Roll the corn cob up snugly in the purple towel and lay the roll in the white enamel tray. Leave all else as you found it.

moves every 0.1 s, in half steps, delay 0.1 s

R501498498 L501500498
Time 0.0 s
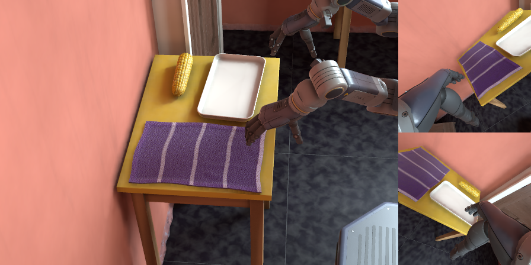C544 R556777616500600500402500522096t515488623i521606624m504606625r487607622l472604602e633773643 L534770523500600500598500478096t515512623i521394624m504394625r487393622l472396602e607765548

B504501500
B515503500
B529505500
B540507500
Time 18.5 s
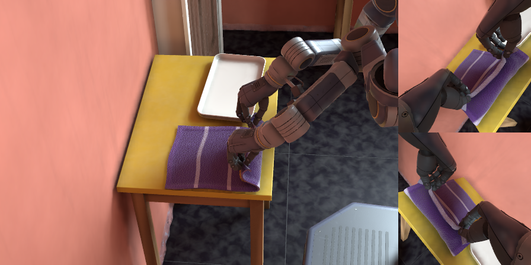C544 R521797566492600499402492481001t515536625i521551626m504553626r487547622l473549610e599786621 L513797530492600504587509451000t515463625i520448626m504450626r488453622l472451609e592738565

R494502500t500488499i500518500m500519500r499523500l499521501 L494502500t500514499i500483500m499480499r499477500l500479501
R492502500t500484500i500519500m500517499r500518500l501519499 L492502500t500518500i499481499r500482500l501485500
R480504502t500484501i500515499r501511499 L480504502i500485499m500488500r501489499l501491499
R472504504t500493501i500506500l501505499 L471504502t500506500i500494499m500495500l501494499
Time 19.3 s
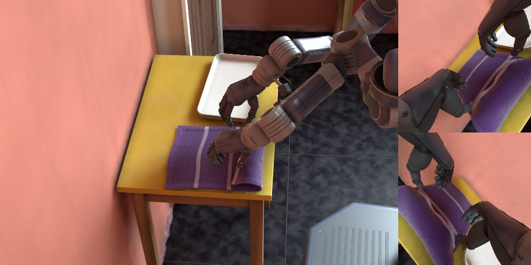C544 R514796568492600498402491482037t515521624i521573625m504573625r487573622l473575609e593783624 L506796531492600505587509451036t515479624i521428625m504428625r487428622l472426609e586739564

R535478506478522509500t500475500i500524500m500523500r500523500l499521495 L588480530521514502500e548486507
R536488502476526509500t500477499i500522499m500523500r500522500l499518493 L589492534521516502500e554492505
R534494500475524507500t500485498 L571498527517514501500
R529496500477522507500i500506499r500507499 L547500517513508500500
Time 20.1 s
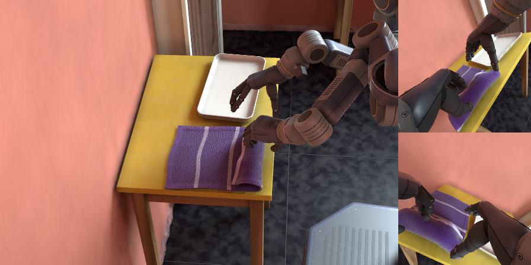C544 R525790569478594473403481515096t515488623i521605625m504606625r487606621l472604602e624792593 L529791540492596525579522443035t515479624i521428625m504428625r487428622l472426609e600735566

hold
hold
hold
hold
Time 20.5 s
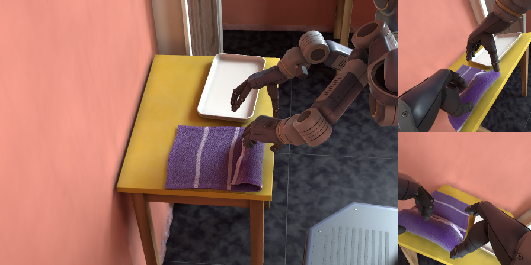C544 R525790569477593472403481516096t515488623i521605625m504606625r487606621l472604602e625792590 L529791540492597525579521443035t515479624i521428625m504428625r487428622l472426609e600735566

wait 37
Lt509495501i501492501m500498501r500499500
Lt535479496i502469498m500480504r499490502l499498500
Lt550459481i504445485m500456500r498469500l496487498
Lt541443464i505443474m500439488r497451492l491468490
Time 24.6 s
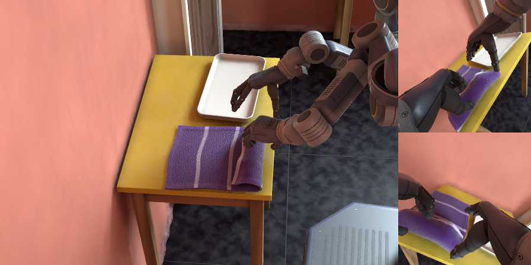C544 R525790569477593472403481516096t515488623i521605625m504606625r487606621l472604602e625792590 L529791540492597525579521443038t528473625i522417626m504422627r487425622l472425609e600735566

Lt508439456i503465479m501442474r496443477l491463484
Lt489455465i502486488r498465482l493469480
Lt487477482i501493492r499485489l497483486
Lt495493495m500495495r499492492l498491491
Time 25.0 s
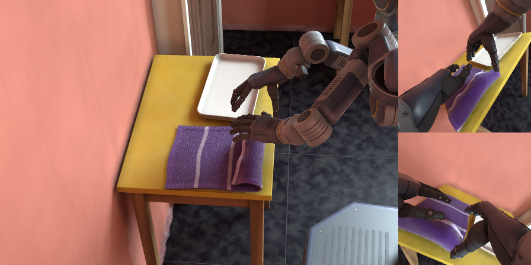C544 R525790569477593472403481516096t515488623i521605625m504606625r487606621l472604602e625792590 L529791540492597525579521443032t564404580i526362602m504352607r483364606l462386594e600735566

Lt496498500
Lt497500501
Lt498499500
hold
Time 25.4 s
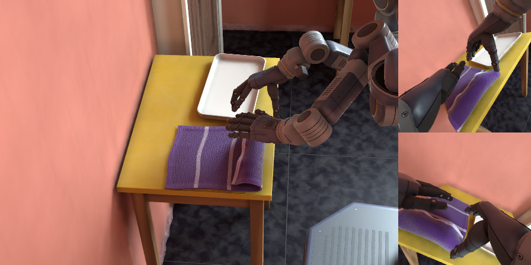C544 R525790569477593472403481516096t515488623i521605625m504606625r487606621l472604602e625792590 L529791540492597525579521443029t556396575i527357597m504347602r482356598l460377585e600735566

hold
L514514498500502500500
L527532498500504500500t501500500
R511508495500506500500 L541552498500508500500e519520492
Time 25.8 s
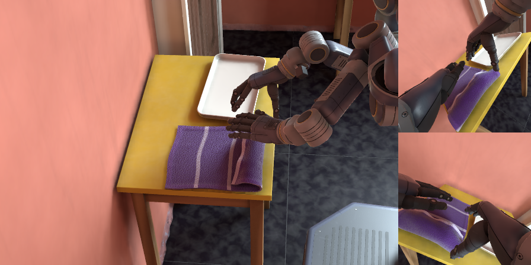C544 R525790569477593472403481516096t515488623i521605625m504606625r487606621l472604602e625792590 L530793540492597525579521442029t556396574i527357596m504347602r482356598l460377585e600736565

R520522492500510500500e560474392 L550566500500510500500
R522536489500510500500 L548566498500508500500t499500500
R519544492500508500500 L536556495500506500500
R511546497e540482480 L518546499t498499500
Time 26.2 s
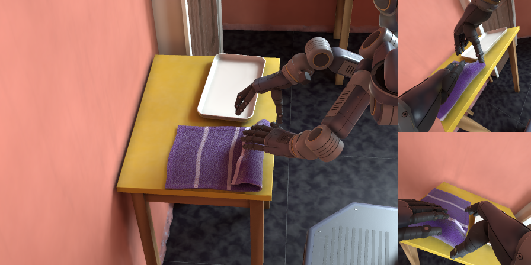C544 R528794568476593473404481521096t515488623i521604625m504606625r487606621l472604602e634787574 L539806540494597525575521438030t558397574i527357596m504347602r482356598l460377585e605741563

R504538499e523496508 L505538503
R500520500e508502514 L487524504499500496500
R496504501 L467514508498500492500t499500500r501502503
R480500502502498499500 L448514514497498490500m501505507r501503504
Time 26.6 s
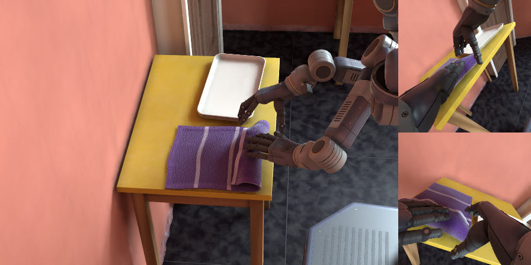C544 R529802568475593474404481523096t515488623i521604625m504606625r487606621l472604602e640785573 L540813540493596526574523437031t556396574i527356596m504343597r482352594l460376584e605744562

R464500505 L434518518496498487500i499502503m501506507r501504505e449506503
R458498506500498500500 L426520518493498485500t501500500i499504506m501506506l500502502e440504501
R456498507498496501500 L426520518494498487500i500506508m501505505l500502502e441506499
R456498507 L425516516495498489500i500507509m500503503l500501501e443506496
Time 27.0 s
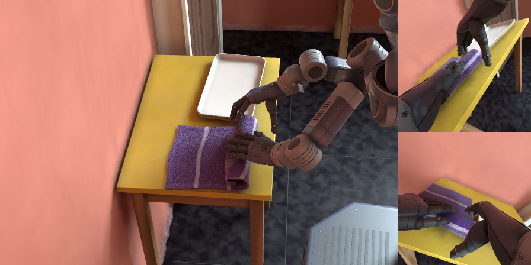C544 R522802568476593474404481521096t515488623i521604625m504606625r487606621l472604602e632790581 L526815544498597526577519438031t555396574i526352591m504347602r482356598l460377585e595746562

R459498508501498502500 L427514515496498493500i500507509m500501501r500499499e446506493
R461500508501498502500 L433512512496498499500t500501501m500498499l500499499e454504493
R460500506500498500500 L438514510497498503500t495500504m500497497e464506492
R464498505500498500500 L446516508495496506500t492500506i500501501e474508491
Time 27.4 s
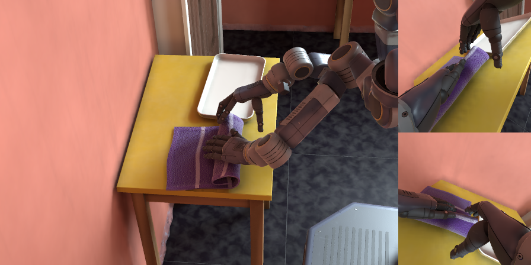C544 R513802570476593473404481519096t515488623i521604625m504606625r487606621l472604602e618792603 L511817548500597526578516439028t562397570i527359600m505349604r482356598l460378586e584748561

R470498503 L458516506495496504500t490500507i500498497m500498497r500500499e481506493
R484498501 L474502504494500502500t494502508i500497496m500497497e489498499
L488486502t497503508e495490504
L499474498494500500500t498503506
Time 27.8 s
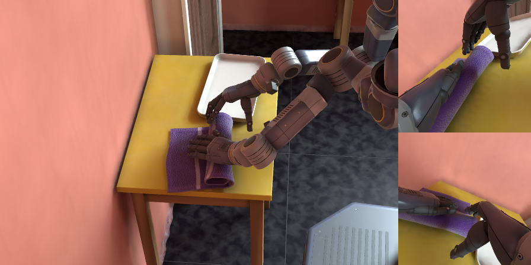C544 R506802571477593473404481518096t515488623i521604625m504606625r487606621l472604602e609790613 L501817549496596527578520441026t553394573i527358599m505348604r482356598l460377585e578748560

L511462495t498502504i500499499m500499498
L533448490t499501502m500500499
L556444485t504500497m500501500e541474517
L576466481501500502500e552482514
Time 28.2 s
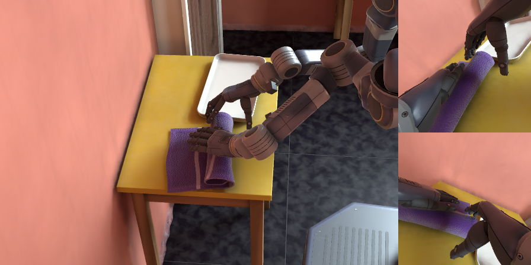C544 R506802571476593473404481519096t515488623i521604625m504606625r487606621l472604602e609790613 L503809548497597525578518440031t551397579i527356597m505346601r482355597l460377585e581745562

L584496481501500504500t504499496e559494507
L572518483501500504500
L550530487501500504500
L527534492
